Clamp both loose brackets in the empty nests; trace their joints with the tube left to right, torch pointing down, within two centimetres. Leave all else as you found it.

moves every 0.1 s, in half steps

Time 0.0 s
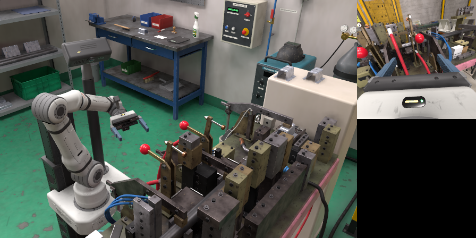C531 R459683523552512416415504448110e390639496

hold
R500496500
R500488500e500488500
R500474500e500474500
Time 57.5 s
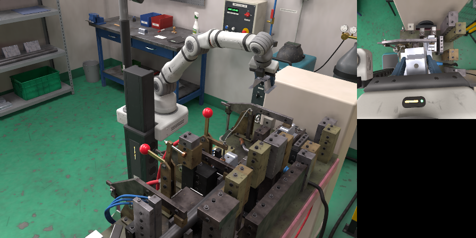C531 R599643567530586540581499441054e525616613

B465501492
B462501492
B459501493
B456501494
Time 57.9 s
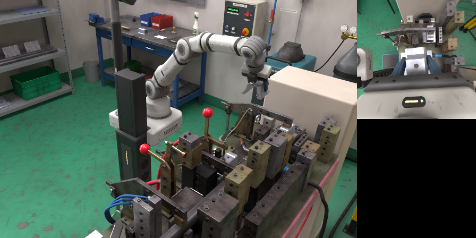C531 R587643551531586540580499440054e514616600

B454501494
B452501495
B450502495
B448502495
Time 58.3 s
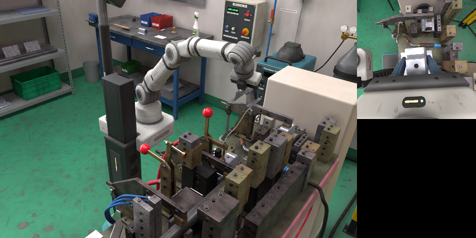C531 R573643534531586539579499438054e501616583

B447502497
B447502498
B446502499
B445502499
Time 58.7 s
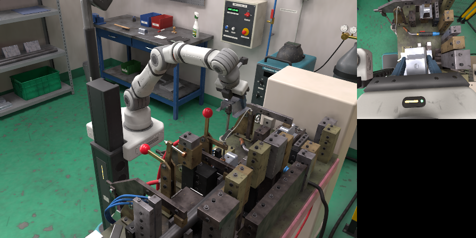C531 R557643514532586539578499437054e486616565

B446502499
B447502500
B447502500
B448502501
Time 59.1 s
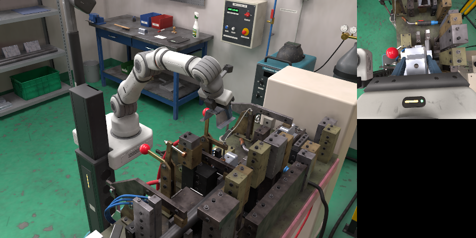C531 R541643495533586538576499436054e471616547

B450502501
B452502502
B454502502
B457502503
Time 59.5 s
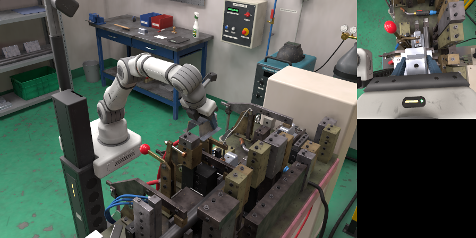C531 R526643478534586538576499434054e457616531

B459502503
B462502504
B465502504
B469502504
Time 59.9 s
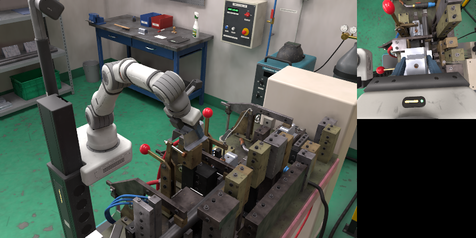C531 R514643464534586537575499434054e446616519

B473502505
B476503505
B480503505
B484503505
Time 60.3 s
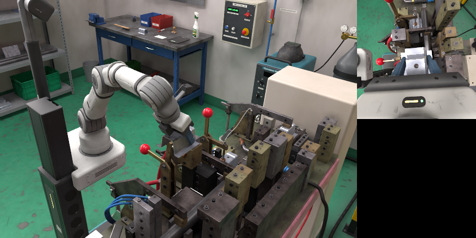C531 R507643456534586537574499433054e439616511

B488503505
B493503505
hold
hold
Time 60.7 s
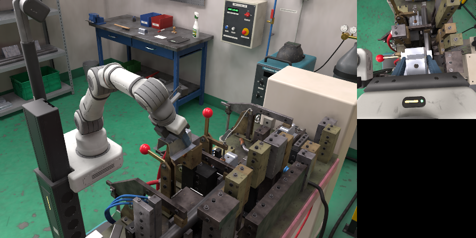C531 R505643454534586537575499433054e437616509

hold
hold
hold
hold
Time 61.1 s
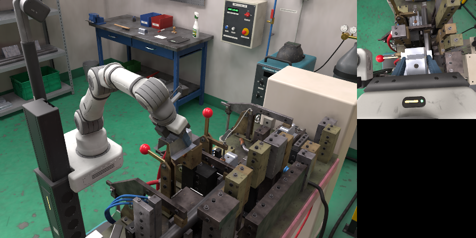C531 R505643454534586537575499433054e437616509

hold
R499520486 B500500500
R497544471
R502574462500498500500
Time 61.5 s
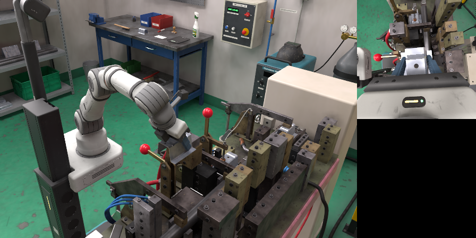C531 R505648452534586537575499434054e437618507

R509592464
R516602476
R521600485
R519580492
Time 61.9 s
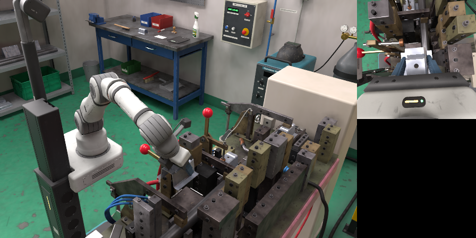C531 R508668446534586538575499434054e439622503

R515558496
R507528499
hold
hold
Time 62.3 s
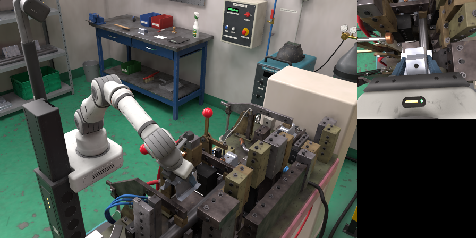C531 R510676446534586537575499434054e440623503

hold
R510516510
R521534522
R528550534500498503500
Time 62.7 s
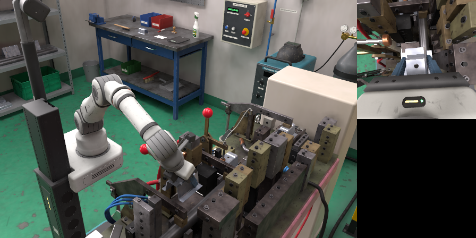C531 R511678447534586537575499434054e441623504

R526556538
R515562537501500502500
R501560533501500502500
R496558532503500503500
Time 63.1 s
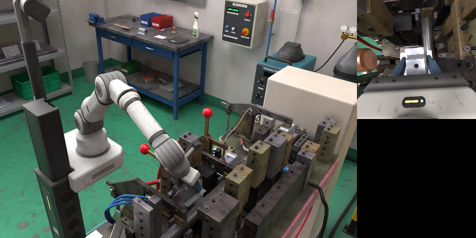C531 R515692455532587538576501435054e443621507

R497552534504500505500
R502544534506500508500
R505534532508500509500
R505530522506500508500
